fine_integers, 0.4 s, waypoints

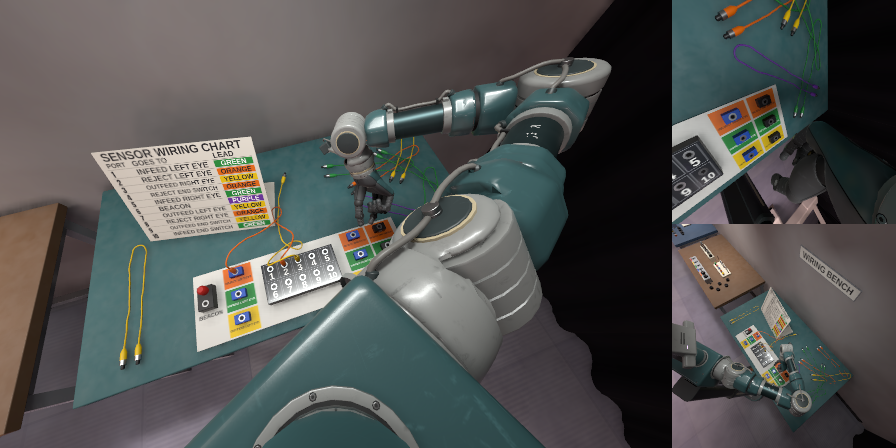R 233 -291 196, -44 58 -69, -27 -82 -51, 11, tips 15 29 124, 15 66 125, 6 43 74, -10 40 66, -21 39 60. Base. Head -44 64. Camera 96 -49 721, 32 -30 -90, -70 -72 0
23271,-29058,19591,-24351,1627,6984,1091,1479,2851,12407,1530,6567,12516,648,4317,7408,-970,4001,6604,-2094,3884,5956,0,0,0,-7698,11145

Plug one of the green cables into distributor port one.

15015,-39900,13926,-24439,7890,8437,1091,1425,2778,12407,1438,6617,12491,624,4372,7356,-976,4009,6599,-2070,3873,5959,7,2,3,-7687,11143
